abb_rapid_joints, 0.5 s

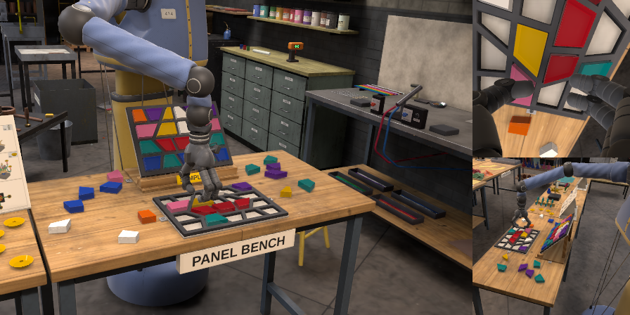R joints 79 46 -98 76 -72 -5 122, 856 -430 68, 3 -1 -100, 100 -2 3, 46, tips 0 -35 159, 15 34 161, -15 34 161. Torso joints 895. Base. Camera 1917 -1290 693, -68 65 -34, 68 74 6
MoveAbsJ [79.1,45.8,-97.6,76.4,-72.0,-5.2,121.8], vmax, fine, tool0;
g_MoveTo 46.3;
Set_thumb [0.0,-35.1,159.1];
Set_index [15.2,33.7,160.6];
Set_middle [-15.2,33.6,160.6];
Set_torso [894.7];
Set_base [0.0,0.0,0.0];

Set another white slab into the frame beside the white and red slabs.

MoveAbsJ [80.1,56.8,-100.8,78.4,-69.0,-2.4,94.6], vmax, fine, tool0;
g_MoveTo 46.4;
Set_thumb [0.0,-35.2,159.2];
Set_index [15.2,33.3,160.5];
Set_middle [-15.2,33.3,160.6];
Set_torso [896.9];
